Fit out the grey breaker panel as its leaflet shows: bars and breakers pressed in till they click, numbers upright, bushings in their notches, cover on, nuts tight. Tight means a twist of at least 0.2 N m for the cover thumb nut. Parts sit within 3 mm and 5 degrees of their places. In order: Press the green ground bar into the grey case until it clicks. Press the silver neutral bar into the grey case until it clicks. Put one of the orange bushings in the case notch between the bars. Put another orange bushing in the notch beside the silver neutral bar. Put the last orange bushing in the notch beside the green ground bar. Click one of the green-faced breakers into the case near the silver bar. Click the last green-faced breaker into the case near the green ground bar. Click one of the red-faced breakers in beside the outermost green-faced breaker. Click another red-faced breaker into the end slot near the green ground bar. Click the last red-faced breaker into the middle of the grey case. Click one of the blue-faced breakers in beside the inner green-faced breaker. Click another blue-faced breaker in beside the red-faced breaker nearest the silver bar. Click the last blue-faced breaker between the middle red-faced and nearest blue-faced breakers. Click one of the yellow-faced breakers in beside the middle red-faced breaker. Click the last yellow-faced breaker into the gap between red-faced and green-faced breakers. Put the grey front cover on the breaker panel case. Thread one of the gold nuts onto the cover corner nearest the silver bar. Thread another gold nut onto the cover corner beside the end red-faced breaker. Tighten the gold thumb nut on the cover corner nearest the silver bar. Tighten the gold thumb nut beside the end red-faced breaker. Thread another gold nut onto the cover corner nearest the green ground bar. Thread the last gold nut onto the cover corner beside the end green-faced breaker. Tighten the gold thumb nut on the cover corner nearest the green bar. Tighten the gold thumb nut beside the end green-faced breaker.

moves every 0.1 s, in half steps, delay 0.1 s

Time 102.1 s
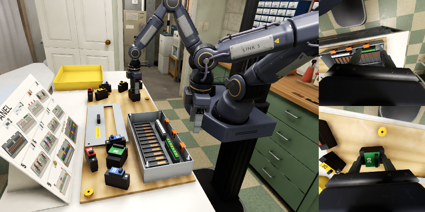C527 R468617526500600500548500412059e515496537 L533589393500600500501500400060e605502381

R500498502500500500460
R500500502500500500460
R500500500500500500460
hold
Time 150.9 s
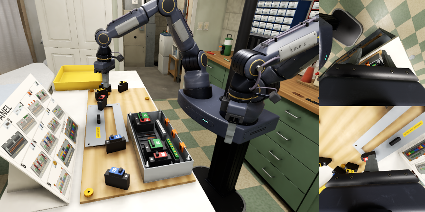C527 R438594481500600500471500404002e505498502 L560589381500600499458499409060e628495396

R479528521498486500540
R479530523498486500537
R476534528500484500500
R472534529500482500500
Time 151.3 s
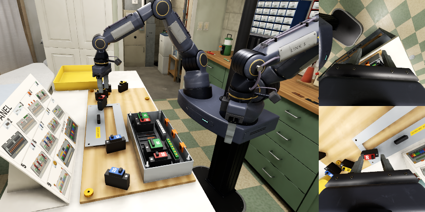C527 R434600485500600500482500402059e500502503 L560589381500600499458499409060e628495396

R481524519500488500500
R495512507
hold
hold
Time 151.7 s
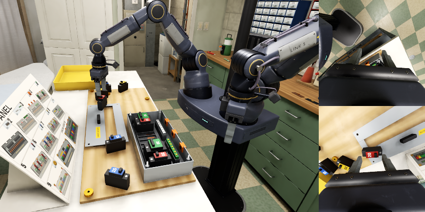C527 R430605489500600500489500401060e495505504 L559589381500600499458499409060e628495396

hold
hold
R502516502
R504534501
R504540499
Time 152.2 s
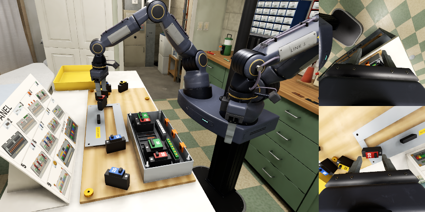C527 R430606488500600500488500401060e495506504 L560589381500600499458499409060e628495396

R502534502
R502522502
hold
hold
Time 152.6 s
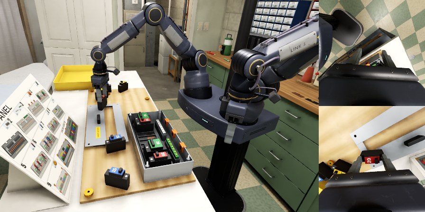C527 R431614488500600500488500401060e492509503 L559589381500600499458499409060e628495396

R502498502500500502460
R502498502500500500460
R500498502500500500460
hold
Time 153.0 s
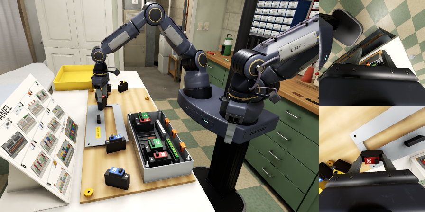C527 R431614488500600500488500401060e493509503 L559589381500600499458499409060e628495396

R502498500500500500460
R502498502500500500490
R502498502500500500490
R500498502500500500490
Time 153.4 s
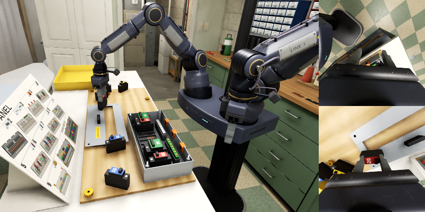C527 R431614488500600500488500401043e492509503 L559589381500600499458499409060e628495396

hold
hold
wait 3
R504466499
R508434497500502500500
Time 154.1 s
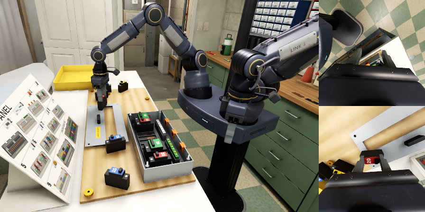C527 R431613488500600500488500401043e492509503 L559589381500600499458499409060e628495396

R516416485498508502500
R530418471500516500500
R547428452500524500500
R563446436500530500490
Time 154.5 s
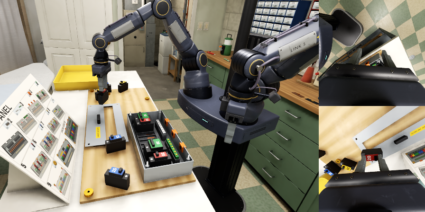C527 R435596484500600500480500402033e500501504 L560589381500600499458499409060e628495396

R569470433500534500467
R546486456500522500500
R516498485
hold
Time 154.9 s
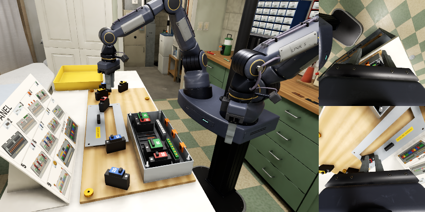C527 R446591472499600500463499407016e510496500 L560589381500600499458499409060e628495396

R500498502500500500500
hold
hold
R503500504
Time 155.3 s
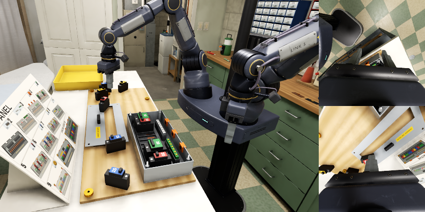C527 R446591472499600500462500407000e510496500 L560589381500600499458499409060e628495396

hold
hold
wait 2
R490512512500496500523
R479524521500492500540
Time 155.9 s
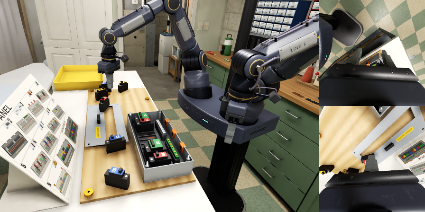C527 R446591472499600500462500407000e510496500 L560589381500600499458499409060e628495396

R476530526500490500540
R476528526500490500540
R476530528500488500540
R474530528500488500532
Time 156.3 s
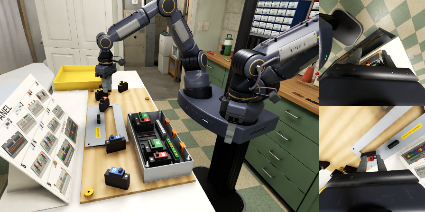C527 R440597477500600500470500405035e505499500 L559589381500600499458499409060e628495396

R470532531500488500500
R468532531500488500500
R479524521500492500500
R493512509
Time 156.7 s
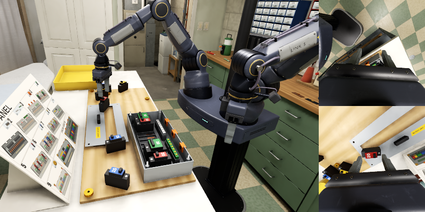C527 R434604484500600501478500402060e499503502 L559589381500600499458499409060e628495396

hold
hold
hold
hold
R502516502498498500500
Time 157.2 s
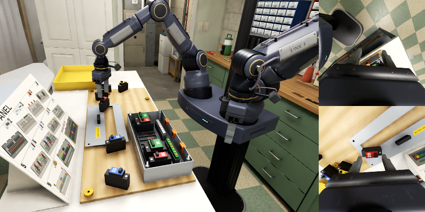C527 R434605484500600500479500402060e497504502 L560589381500600499458499409060e628495396

R504534501498496498500
R504540501
R502534502
R502520502
